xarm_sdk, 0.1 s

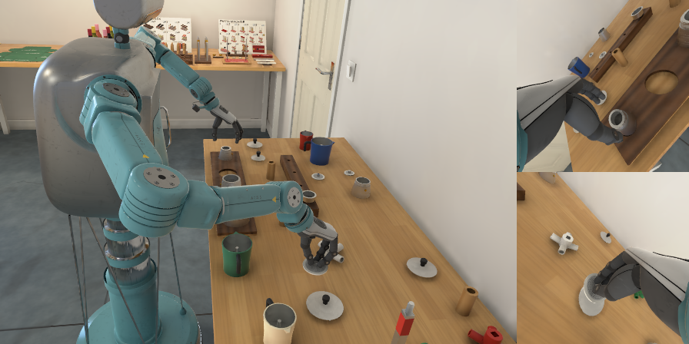R 510 -371 914, 0 0 -100, 100 9 0, 2, tips 15 37 124, 21 53 125, 4 56 126. L 351 379 899, 0 0 -100, -98 22 0, 74, tips 15 -1 125, 21 -90 126, 4 -90 125. Base. Camera 242 -1055 1532, 15 87 -48, 99 -14 5
right.set_servo_cartesian([510.5, -371.1, 914.0, 180.0, 0.3, 95.0])
right.set_gripper_position(19)
right.move_thumb(15.3, 37.3, 124.3)
right.move_index(21.2, 53.2, 125.1)
right.move_middle(4.0, 55.6, 125.8)
left.set_servo_cartesian([351.2, 378.5, 899.0, 179.8, 0.0, -102.4])
left.set_gripper_position(655)
left.move_thumb(15.2, -1.5, 124.5)
left.move_index(21.4, -90.3, 125.7)
left.move_middle(4.2, -90.5, 125.4)
base.move(0.0, 0.0, 0.0)

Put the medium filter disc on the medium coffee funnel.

right.set_servo_cartesian([493.0, -319.3, 918.5, 180.1, 0.2, 103.1])
right.set_gripper_position(0)
right.move_thumb(15.3, 44.8, 121.8)
right.move_index(20.7, 50.7, 123.6)
right.move_middle(4.5, 50.3, 123.4)
left.set_servo_cartesian([351.3, 378.7, 898.4, 179.8, 0.0, -102.4])
left.set_gripper_position(657)
left.move_thumb(15.2, -1.6, 124.5)
left.move_index(21.3, -91.2, 125.6)
left.move_middle(4.3, -91.3, 125.4)
base.move(-0.1, 0.1, 0.0)
